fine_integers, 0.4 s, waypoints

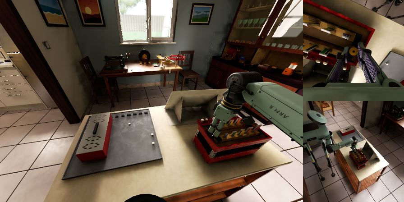R 514 -358 180, 0 0 -100, -40 92 0, 23. Base. Camera 243 -12 571, 81 -11 -58, -13 -99 0
51379,-35809,18006,-6434,30728,-5,2328,0,0,0

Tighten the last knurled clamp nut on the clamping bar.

51299,-35779,18065,-15493,27295,-10,3728,4,-6,-2
